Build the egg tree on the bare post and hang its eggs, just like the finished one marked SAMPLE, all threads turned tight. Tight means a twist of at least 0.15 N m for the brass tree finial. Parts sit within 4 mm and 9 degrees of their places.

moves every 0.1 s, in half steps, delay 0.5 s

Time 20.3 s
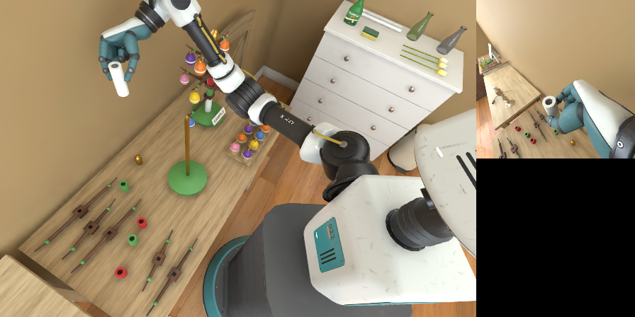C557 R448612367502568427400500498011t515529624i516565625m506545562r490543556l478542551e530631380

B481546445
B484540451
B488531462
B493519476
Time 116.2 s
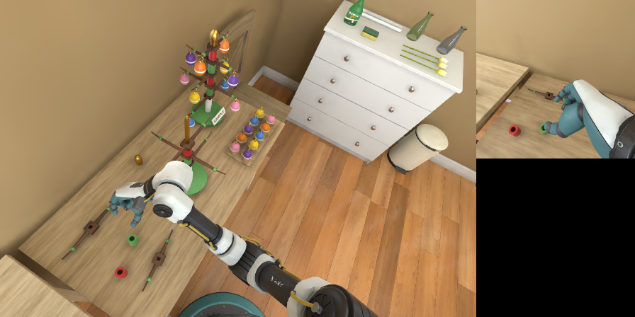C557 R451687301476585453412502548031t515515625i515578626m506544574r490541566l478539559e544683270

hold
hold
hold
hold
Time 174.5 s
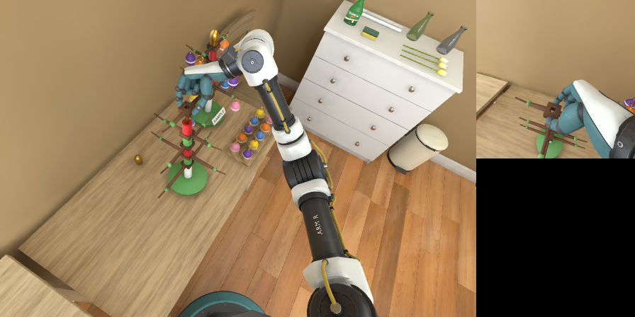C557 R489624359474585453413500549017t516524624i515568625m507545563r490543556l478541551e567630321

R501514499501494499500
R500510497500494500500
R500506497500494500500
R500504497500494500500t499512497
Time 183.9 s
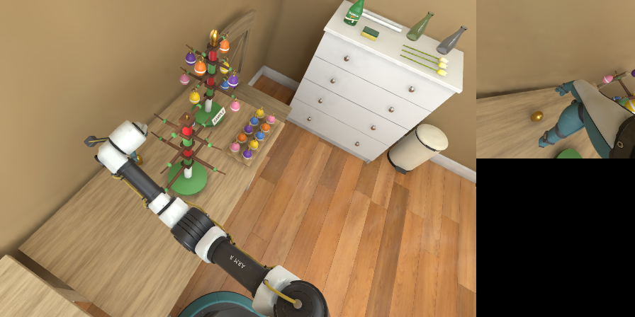C557 R441695372500600500473500596096t515488623i523606624m506606625r490540566l478539559e500672293

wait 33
R502508496t500506501i500496501m500497500
R502524496499500501500t500516501i500485501m500488500
R499546496t500515501
R499562496t500512500i500489500m500488500
R500570494t500513500i500489500m500488500
R502562496t500512500i500488500m500488500
R502546496t500507500i500490500m500488500
R500530497t500504500m500495500
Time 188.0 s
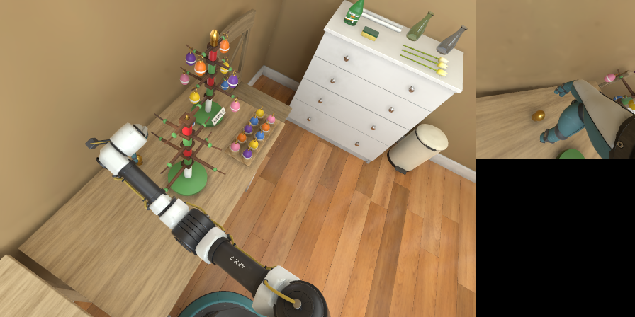C557 R441699371500600500473500596083t515499624i523595626m506598625r490540566l478539559e501673292

R500514497t500498500i501500500
R501502499t500504500i500498500m500499500r500500499
R503496497t500502500i500499500m501498500r500500501
Rt500504500i500497500r500500499
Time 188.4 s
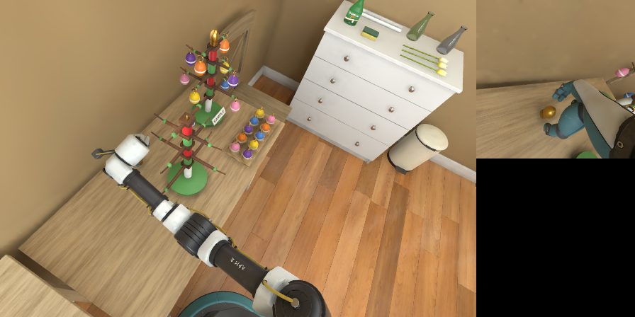C557 R440714371500600499473501596051t515514624i523580626m506582625r490540566l478539559e503678291

Rt500500499i500500499r500500501
Rt500499500i500501500m500499500
Rt500499500i500501500
R501494499
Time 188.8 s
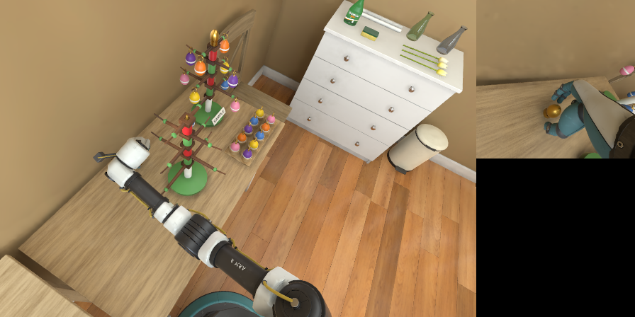C557 R440716371500600500473500596047t515516624i524577626m506579625r490540566l478539559e503679290

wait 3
Rt500505500i500495500m500495500
hold
Rt500505500i500495500m500495500
Rt500504500i500495500m500495500
Rt500504500i500495500m500495500
Rt500504500i500495500m500495500
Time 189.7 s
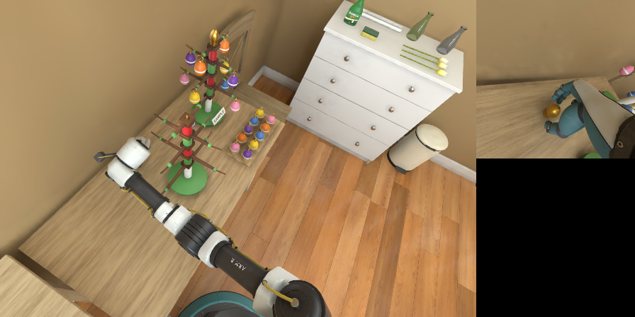C557 R440716371500600500473500596046t515516624i524577625m507577625r490540566l478539559e503679290

Rt500504500i500495500m500495500
Rt500504500i500495500m500495500
Rt500504500i500495500m500500499
Rt500501500i500499500m500499500
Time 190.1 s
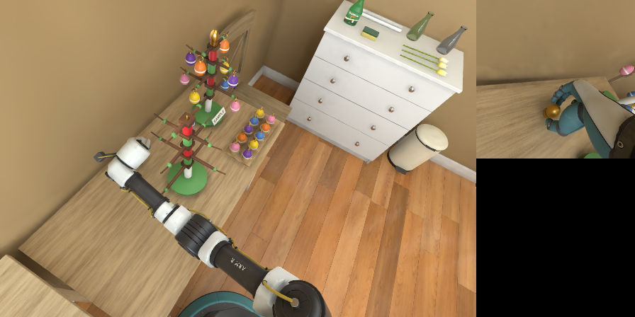C557 R440716371500600500473500596031t515523624i524569625m507569625r490540566l478539559e503679290

Rt500506499i500498499m500497499r500500499
Rt501510497i499496498m499494498r500500497l501500498
R500490497t501509498
R500476497i499495499r500500497l501501497
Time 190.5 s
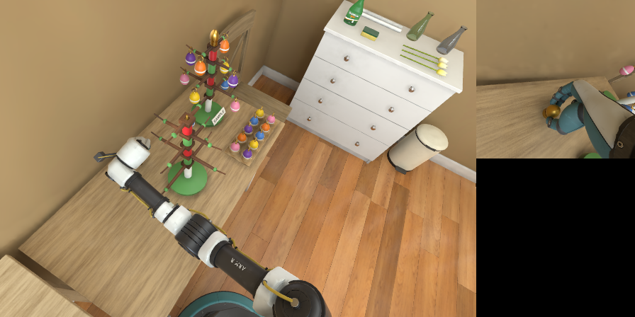C557 R440716371500600500473500596025t515525625i524564626m507566626r490540566l478539559e503679290

R501454492500496500500m500495499r500500497
R498434480500488500500r500500497l500500498
R495418464500478500500t500509498r500500497l500500498
R489406448500470500500t501511497m500495498r500500497l500500498
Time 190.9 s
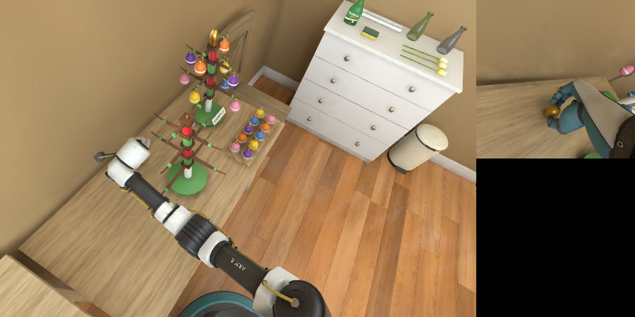C557 R440716371500600500473500596023t515527624i524564625m506565625r490540565l479540558e503679290

R488404441500466500500t501512497i499494498m500494498l500501498
R486410443500466500500r500501497l500501498
R489426451500470500500l500501498
R494448466500480500500l500501498
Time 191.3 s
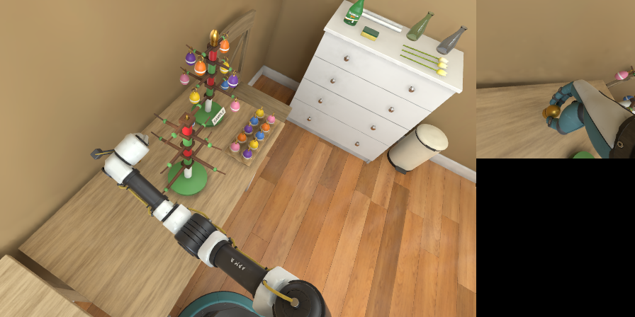C557 R440707369500600499468500595023t515526624i524564625m506564626r490540561l479540555e503678291

R498470480499490501500r500501499
R501484492499496501500
R500492497
Rr499501499
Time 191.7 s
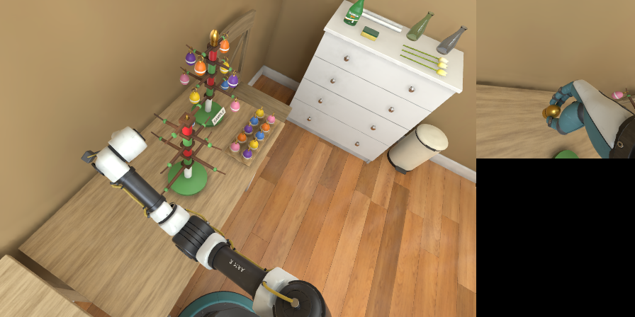C557 R437689358500600500447500585022t515527624i524564625m506564626r490540558l478541553e502678289

hold
hold
R502488496e500490500
R502476496e501476499
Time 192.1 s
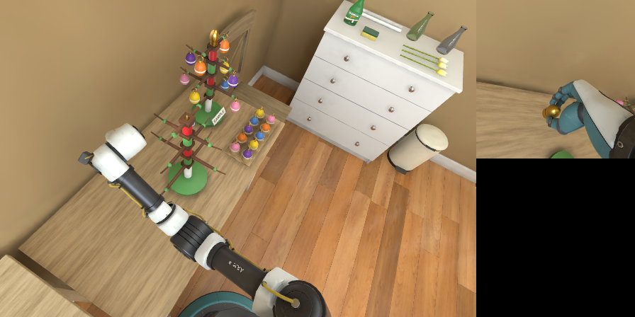C557 R436684355500600499441500581022t515527624i524564625m506564626r490541557l478542551e500677289

R502464496e503460497
R502456496e504448496
R502448496e504440496
R501440499e503434497
R501440499e501436499
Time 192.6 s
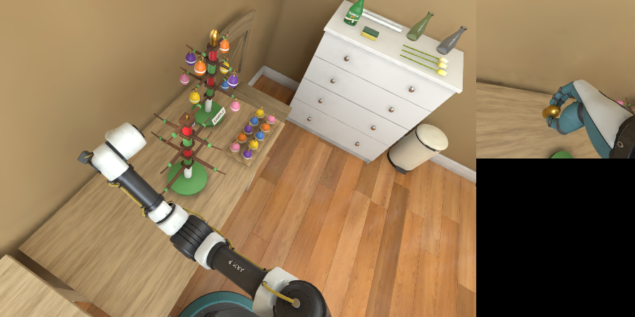C557 R436683355500600499441500581022t515527624i524564625m506564626r490542556l478542551e500677289

R500446497e503442497
R500456497e504448496
R500456497e504448496
R502456496e506448498
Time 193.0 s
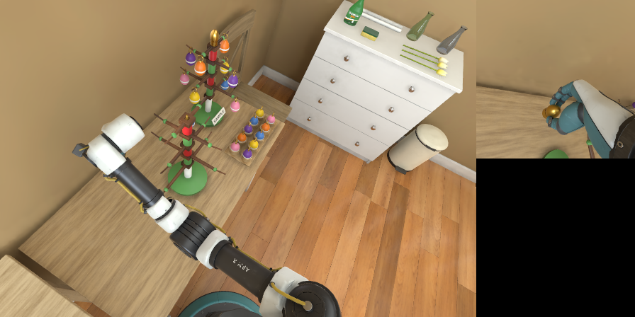C557 R437674355499600499442500581022t515527624i524564625m506564626r490542556l478542551e501667288

R502454496e504446496
R500454497e506446498
R500454497e504446499
R500454497e503448497
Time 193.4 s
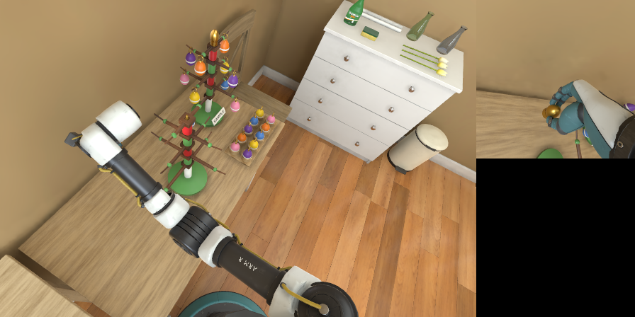C557 R436664355499600499441500581022t515527624i524564625m506564626r490542556l478542551e501655287

R502456496e504450499
R500456497e504448499
R500454497e504448499
R502456496e503448500
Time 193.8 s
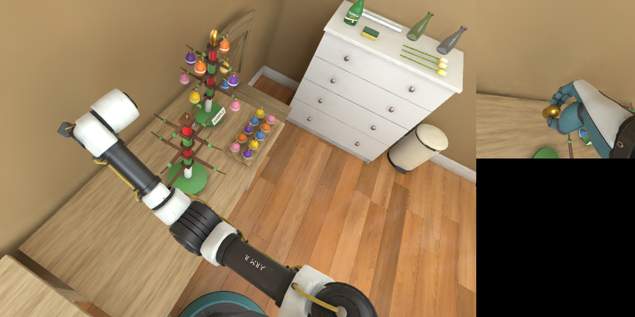C557 R436655355499600499441500581022t515527624i524564625m506564626r490542556l478542551e502644287

R502456496e503450500
R500456497e503450500
R500456497e503450500
R502454496e503450500
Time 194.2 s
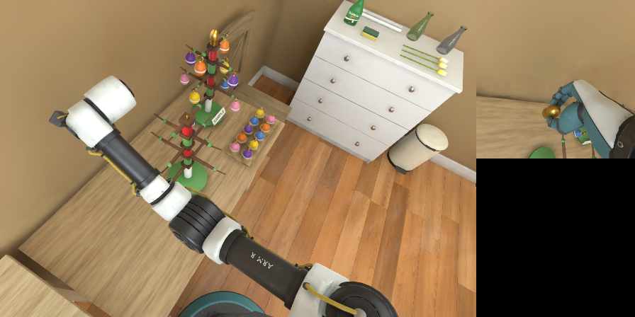C557 R436647355499600499441500581022t515527624i524564625m506564626r490542556l478542551e503634286

R503456497t500512497r500501500e503452500
R503466497e503458500
R500478497e501470501
R500488497
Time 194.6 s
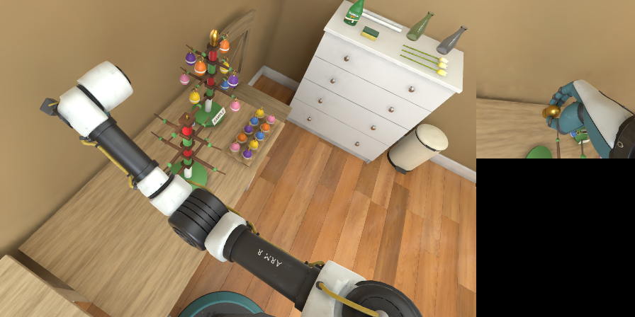C557 R436637355499600499441500581022t515527624i524564625m506564626r490542556l478542551e503622285

hold
hold
hold
R502490496
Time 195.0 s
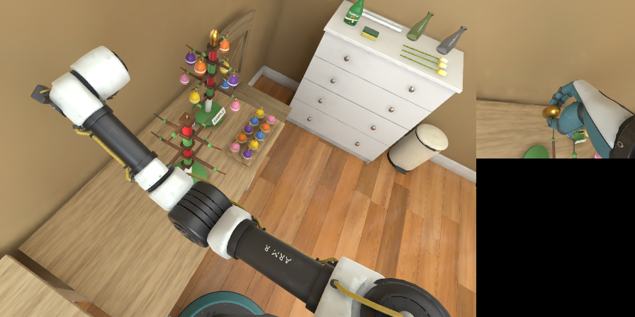C557 R436631355500600499442500581022t515527624i524564625m506565626r490543556l478542551e504614285

hold
B498499500
B490495500
B478489500
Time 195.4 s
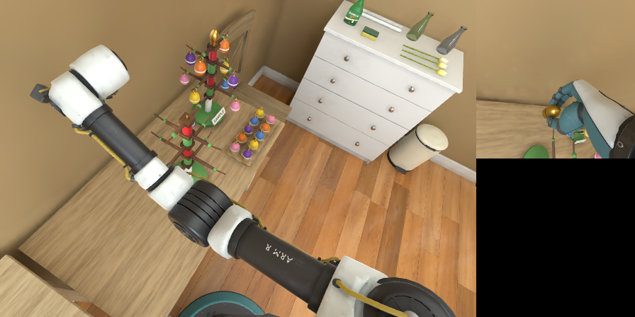C557 R436631355500600499441500581022t515527624i524564625m506565626r490543556l478542551e504614285

R511490498500500500500 B468484500
B462481500
B461481499
B464483499
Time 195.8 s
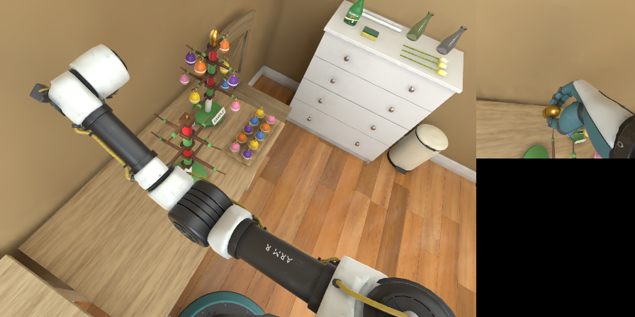C557 R436631355500600499442500581022t515527624i524564625m506565626r490543556l478542551e504614285

B472486500
B483491500
hold
R489502499
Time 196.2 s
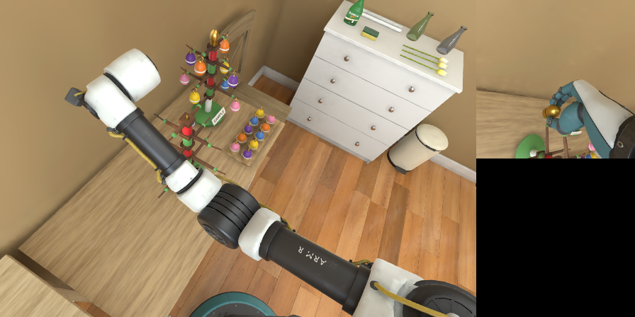C557 R454630355500600499442500581022t515527624i524564625m506565626r490543556l478542551e518614285

hold
hold
hold
hold
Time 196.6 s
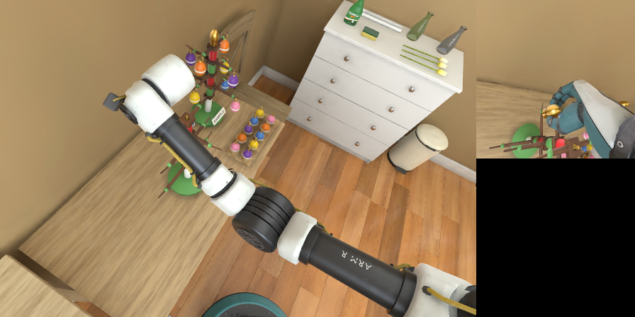C557 R466630354499600499442500581022t515527624i524564625m506565626r490543556l478542551e531613284

hold
hold
hold
hold
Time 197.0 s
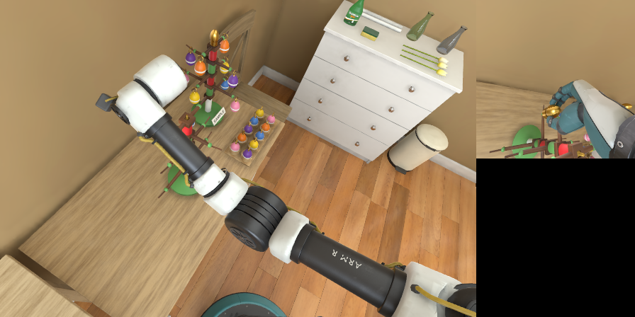C557 R463631354500600499442501581022t515527624i524564625m506565626r490543556l478542551e531613284

hold
R507492499500496500500
R511490501500490500500
R518484505500480500500
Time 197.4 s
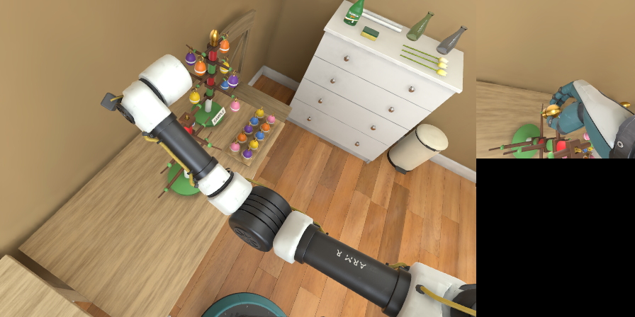C557 R464631354500600499442501581022t515527624i524564625m506565626r490543556l478542551e532614284

R521482508500470500500
R528478513500464500500
R530476513500460500500
R530474513501458501500
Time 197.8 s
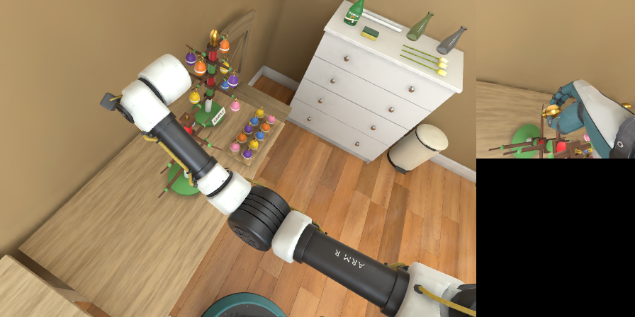C557 R465630355500600499440501580022t515527624i524564625m506565626r490543556l478542551e532614284

R530474513501458501500
R530474513500460500500
R530474513500460500500
R530476513500458500500
